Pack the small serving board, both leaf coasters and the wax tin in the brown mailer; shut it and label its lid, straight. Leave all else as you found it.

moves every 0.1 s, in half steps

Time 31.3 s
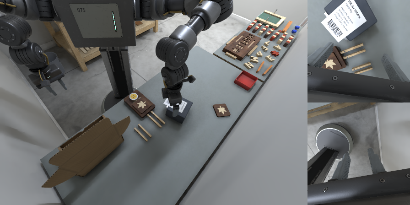C557 R390641350500600500429500430041e335545358 L525644336510600501519500402110e552552381

hold
hold
R507500458 L545508510
R513502416 L591516518500500503500
R521502394 L617522522500498506500
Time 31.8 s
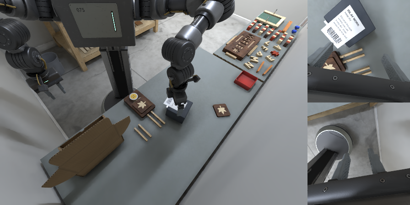C557 R390642345500600500429500430041e337546356 L530645338510599501519499402110e558554386

R522502395500498500500e541510481 L617522522500498506500e562520558
R519502395 L614520524498500504500e553520554
R515502393 L611516524498500504500e548520554
R513502395 L609516524e544526549
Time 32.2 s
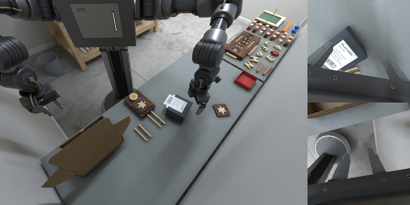C557 R395642320501600501430501429041e346549352 L557649343505600501520500402110e569558397

R515504393498498501500 L612518521500500503500e540534545
R519506395 L616522523500498503500e535536539
R523512400e582546476 L613524523498498504500e526530531
R522520411e584556476 L607522522498500504500e519530523
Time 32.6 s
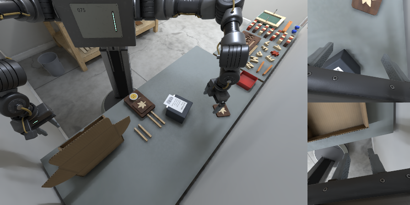C557 R398643299500600501430501428041e362555347 L581654347502600500520500402110e577565405

R521534422 L600524520500500503500e515536511
R523542431 L585536517e510542502
R525546437e604588494 L575550515e505546493
R521532459e575570500 L560566512500500500500e505552491
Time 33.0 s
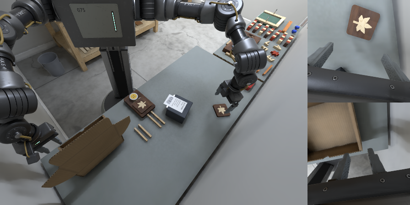C557 R403651285500600501430501429041e382570344 L599661351500600500520500402110e579573406

Re533532501 L546572508e501556486
L526552507
hold
hold
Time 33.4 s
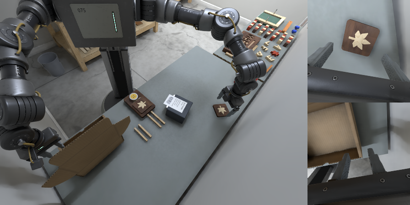C557 R404653283500600500430500428041e386574344 L606672352500600500520500402110e579581403

hold
hold
R503520500 L510522502500504500500
R501542502 L517540504500510500500
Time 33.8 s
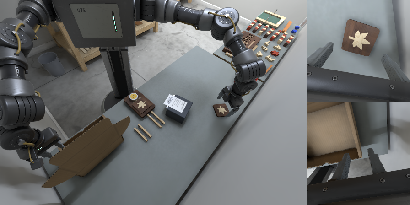C557 R404654283500600500430500428041e386575344 L607673352500600500519500402110e579582403

R498554501 L517544504500510500500
R498554501 L513540503500506500500e497532490
R500552503 L506534500e499530493
R500548503 L501528502499502498500e500524500
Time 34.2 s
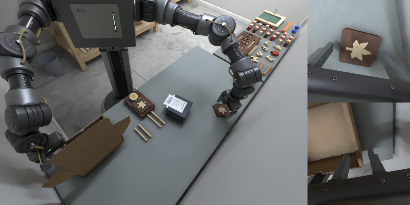C557 R404664283500600500430500428041e385582343 L609681353500600500514500401110e577588401

R500530500 L500514500
R500510500
hold
R498498501500500500468 L498500501500500500460
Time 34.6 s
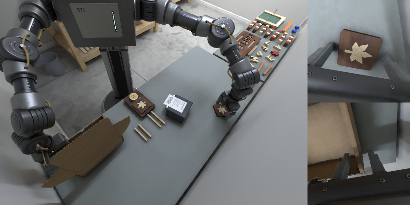C557 R404669283500600500430500428041e386584343 L609683353500600500514500401110e577590401

L498500501500500500460
L500500500500500500460
R500500500 L500498500500500500460
L500498500500500500460
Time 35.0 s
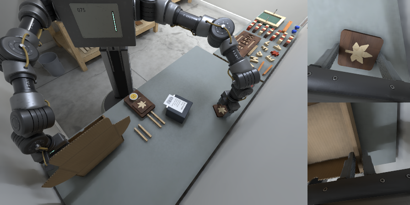C557 R404669283500600500430500428017e386584343 L609683353500600500514500401084e577590401

L500500500500500500490
L500500500500500500490
R500500500500500500497 L500500500500500500490
hold
hold
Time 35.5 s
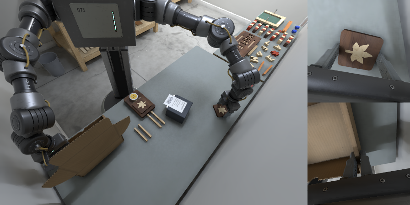C557 R404669283500600500430500428009e386584343 L609683353500600500514500401083e577590401

hold
hold
R501500507500502500500 L497466500
R502500514500506500500 L494430500
R505502527500512500500 L487400500
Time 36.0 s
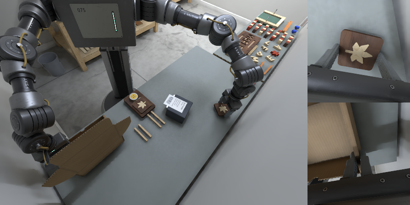C557 R405669284500600500429500430009e384583343 L609677352500600500514500401083e578586402

R507502539500518500500 L477392504
R510502549500524500500 L460402502501504502500
R513502557500528500500 L442424499501510502500
R519500563502530499500 L416456500500518500500e508460528
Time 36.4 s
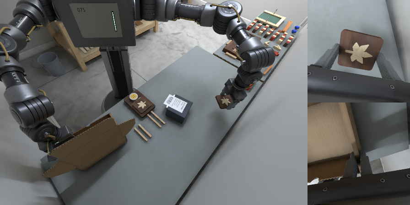C557 R406669292499600500420499440009e374579342 L603659353500600499512499401083e581576408

R521500566502532499500 L396482501500524500500
R522500567500532500500 L383496504501528502500
R525500568500532500500e472496500 L378498501501528502500
R526500565502530499500e486490502 L379500499501528502500e493484488
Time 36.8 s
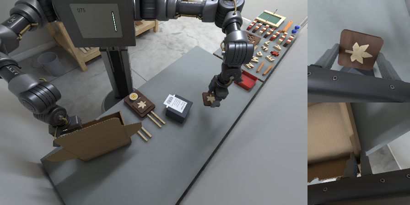C557 R412669307500600499407500462009e366578342 L579655353501600500492500400083e582572412

R525500560502528499500e493490501 L377500499500528503500e485472479
R524500553500526500500e501488502 L375500500500528503500
R522500544500522500500e504486502 L374500502501528502500
R515500534502516499500e504488502 L375500500501530502500
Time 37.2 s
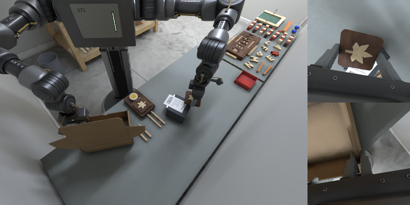C557 R416669318500600499402500481009e365576342 L554655354501600500473500404083e578568406

R511500522502510499521e503498500 L377502499501530502500
L378502501501528502500
R501496504500500500526 L375500500501528502500
R498470501 L375500500500528503500
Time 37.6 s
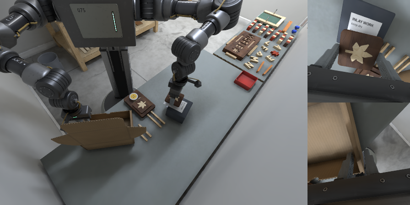C557 R418669321500600500401500485024e366575342 L532655354501600500456500410083e569565394

R500440500500500500509 L377500499500528503500
R500422500e500432513 L379500502500528500500e426486427
R501426502e503428516 L382502502500528500500e418486428
R498452501 L395514502501524502500e423498436
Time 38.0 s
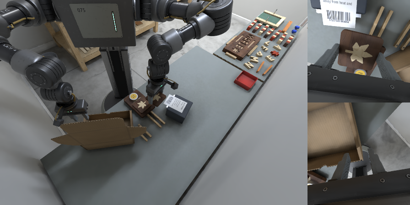C557 R418655321500600500401500485041e365564344 L504655354501600500437500422083e554562378

R498482501 L411530499501520502500
L435552500
L457564499498504501500
L476562499
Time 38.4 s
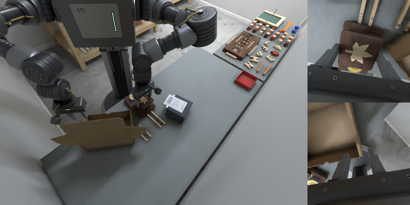C557 R418653321500600500401500485041e365562345 L490665354500600500430500429083e542568368

L487548500
L494534502
L497524503
L500514500
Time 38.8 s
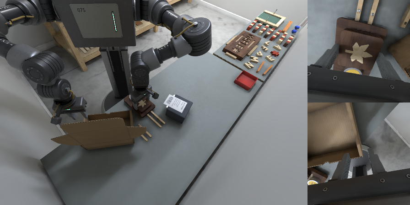C557 R418653321500600500401500485041e365562345 L488673354500600500430500429083e540575366

hold
hold
L500500500
hold
R506500510500494500500 L500500500500500500513
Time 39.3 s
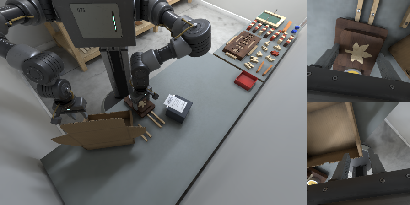C557 R418653321500600500401500485041e365562345 L488673354500600500430500429083e540575366

R520500530500484500500
R533498545500476500503 L500486500
R537498550500474500500 L500462500
R537498553500474500504 L503440497500500500496e502450512
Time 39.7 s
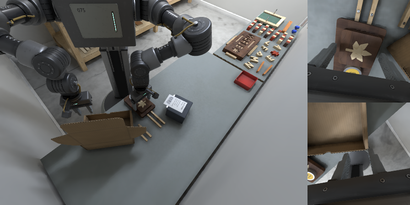C557 R423653329500600500404500471044e368561345 L488670354500600500430500429096e540573367

R534500553500474500500 L509432492e510442518
R532500551500474500500 L523450478500500500475
R535500551500472500500 L542486460
R537500550500472500503 L559516446500500500472
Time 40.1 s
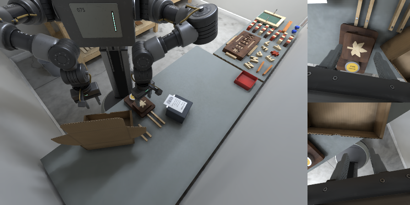C557 R429653338500600500410500456045e374560346 L491660351500600499430499429072e544566370

R538500549500474500500 L566530439
R537500550502474499500 L553524451
R534502550502474499500 L526510475
R532504551500474500503
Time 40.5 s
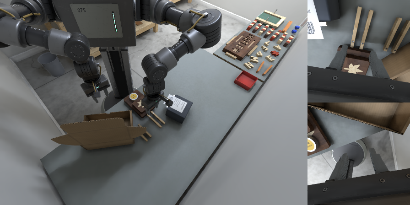C557 R438653350500600500422500437048e381559347 L503665340500600500430500429050e548569372

R535506551500478500500
R540510550500484500500
R545518551
R547524550e560512515
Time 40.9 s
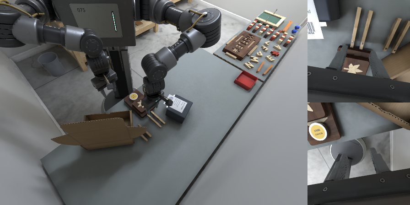C557 R446655360500600500430500429051e392561349 L502665340500600499430499429050e548569372

R547526550
R547526550500500500500
R547528552
R547528550
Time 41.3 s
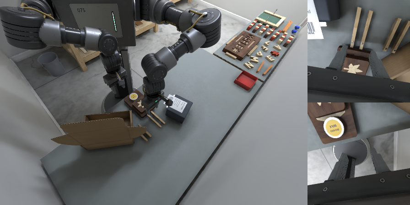C557 R456661370500600500430500429051e404565352 L502665340500600499430499429050e548569372

R547528550
R538522539
R518512521
hold
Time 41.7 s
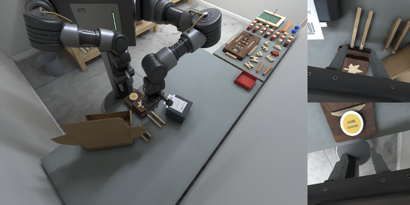C557 R464665378500600500430500429051e414569356 L503665340500600499430499429050e548569372

hold
hold
hold
hold
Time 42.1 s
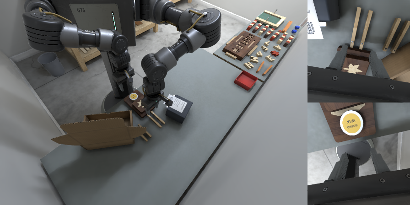C557 R464665378500600500430500429051e413569356 L502665340500600499430499429050e548569372

R506524498 L498526504
R509548495 L496550508
R509556495 L496558508
R506546495 L498546504e492526491
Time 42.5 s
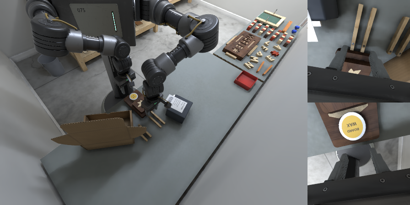C557 R465673377500600500430500429051e416575356 L502673341500600499430500429050e547575370

R504538499 L498538504
R503530500 L494530505
R505518496 L492518506
R508506491 L491506508
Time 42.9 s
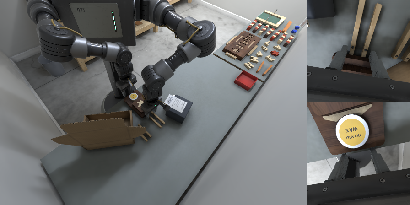C557 R466679377500600500430500429051e417580356 L501679342500600499430500429050e546579369

R509502489 L491500511
R508500491 L489500512
R508500491 L491500511501500502500
R508500491499500498500 L489500509
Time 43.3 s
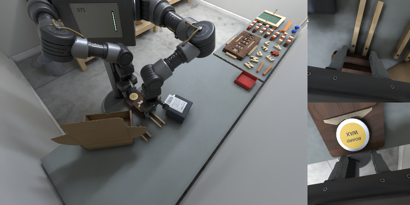C557 R467679376499600501430500428051e418580357 L501679343501600498430499428050e546579369

hold
hold
R509488492 L489488509
R509476492 L489476509
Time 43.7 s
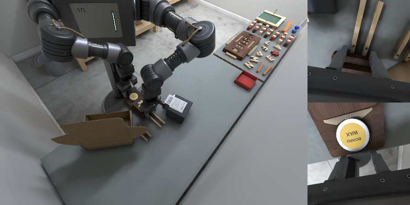C557 R467679376498600501430500428051e418580357 L501679343501600498430499428050e546578369

R508460491 L489460509
R506450492 L488452510504500502500
R504446489497496497500 L489448512504498502500
R503446485497492497500 L491450511503494503500
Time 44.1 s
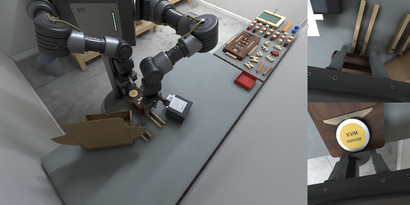C557 R466670376498600501431500428051e416573356 L501670343502600498431500428050e547573370

R498450478497488497500 L489454509504490505500
R492454472496486495500 L486458509504486505500e498470507
R483458464498482494500 L481462505504482505500
R475462458498478494500 L476466502503478503500
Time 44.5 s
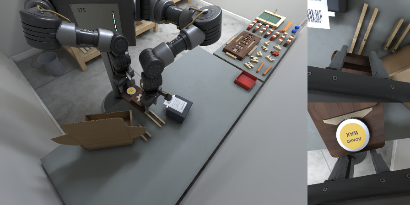C557 R463662372498600501439500421051e411566355 L501662343502600499439500421050e547567372

R469468450499474496500 L469472497503476503500
R465476443499474496500e449466486 L464476494502474506500
R463482437499472496500e445472484 L461484491502472506500
R462486433498470494500 L457490489501472504500
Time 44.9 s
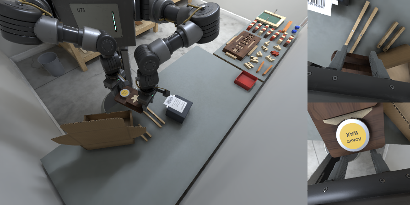C557 R454657362498600501455500411051e401560352 L496657341502600499456500410050e543564370

R459492430498470494500 L453494485501470504500
R460494427498470494500 L449496483501470504500
R463496424499468496500 L449498480501470504500
R464496423497470497500 L449498477501470504500
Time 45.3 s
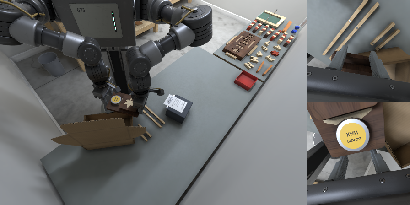C557 R443657348498600501477501403051e390558349 L489657337503600500477500403050e536565366

R469496422497470497500 L448496473500470506500
R471494422499472496500 L448496473500472506500e455490483
R474494425499474496500 L449496470500474506500e450484484
R476494428498476494500 L449496467500476506500e450490484
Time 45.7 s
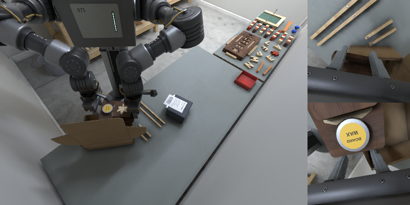C557 R435657334498600501495501400051e384557348 L483657332502600500496500400050e527564363

R480496433498478494500 L452496467500478506500
R486496436499480496500 L456496466498482504500
R491496445499484496500 L460496468498486504500
R493496454499488496500 L463498468500488506500
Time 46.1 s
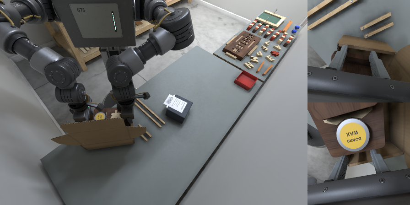C557 R428657319498600500512500401051e381558347 L475657324502600500512500401050e519565360

R495496463499492496500 L466496471
R497496471 L468496474
R501496483 L476496481500500503500
R505496491 L480496488
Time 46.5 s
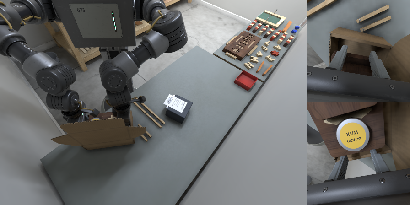C557 R425657313498600500515500401051e381559347 L472657320501600500515500401050e513566358

L484496493
hold
hold
R514508504 L487508500
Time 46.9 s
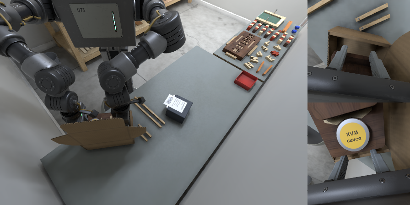C557 R424657312498600500515500401051e381559347 L471657319502600500515500401050e512566358

R515522506 L487522500
R514540504e501538489 L489540499
R515550503e500548487 L487550497
R514556504 L487554497
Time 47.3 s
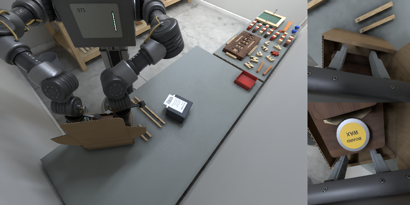C557 R425666312498600500515500401051e381565345 L472666319502600501515500401050e512571357

R514556504 L486556499
R514554504 L487554500
R514554504 L487554500
R514544504e503542495 L487544500
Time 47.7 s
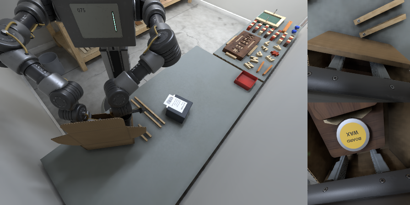C557 R425677312498600500515500401051e382574343 L472678319502600500515500401050e511580356

R514532504e495538494 L487532500
R514520504 L486520499
R512514505 L486514499
hold
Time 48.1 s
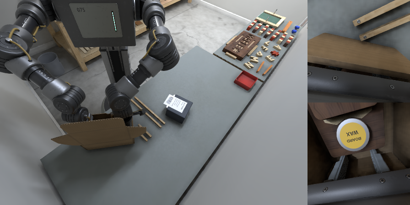C557 R424682312498600500515500401051e382580343 L471682319502600500515500401050e510584355

R514502504
R514500504502500496500
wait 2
R507500502 L493500501
R501496502 L498498501
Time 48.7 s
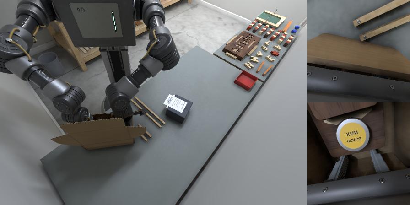C557 R425682312499600500514500401051e382580343 L471682319502600500515500401050e510584355

R498486501 L504488502
R496472501 L506474500
R496460501 L506460500
R497446500 L501448502e507460505
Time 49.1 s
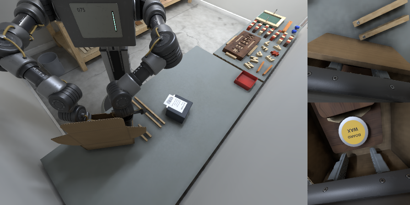C557 R424677312500600500515500401051e379577343 L472678319500600500515500401050e513581356

R500430500 L500434503e506448508
R500412500 L500418500
R494400500 L501404502
R488392495500500497496 L505394503500500503494
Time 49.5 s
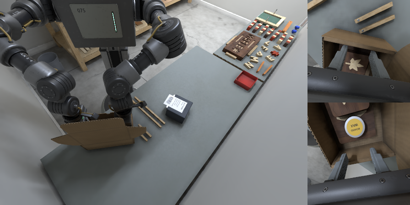C557 R424660311500600500515500401051e377565344 L472662319500600500515500401050e514569358

R473396489503500487500 L511398507497500515500
R459402482503500479492 L516404507496500527489
R449410477505500475500 L521410506496500535500e598466546
R446410470505500472500 L521412503495500538496e599474550
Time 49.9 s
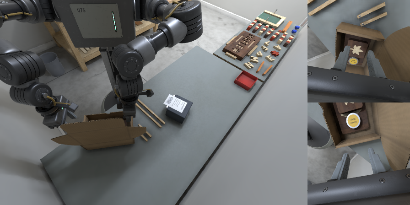C557 R416640308513599502515500401043e362554348 L475641320484599497515500401039e529559365

R452420462505500475500 L520418496494502539500
R461434447503500479500 L517426486494502539500
R477460423 L514434473495500538500
R490478407502500496497 L512442464495500538500
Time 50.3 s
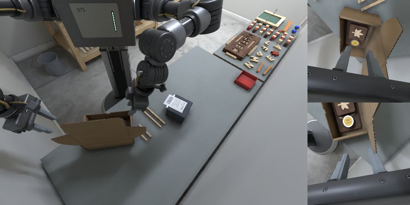C557 R407626298527596504515500401043e355550349 L479625318458591493514499401035e545559373

R502492433 L510446455495500541500
R502498472 L510446453495500541500
L505444454494500539500
L501442457494500536500
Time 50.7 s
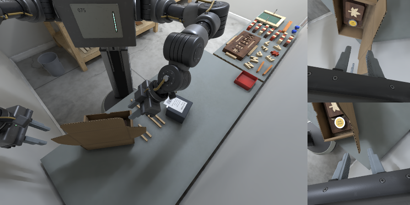C557 R408625289527596505515501401040e365552348 L481616309437577491514500401035e550563375

L502444456494498536500
L507448455494498536500
L508470470496500524500
L504488486498500510500
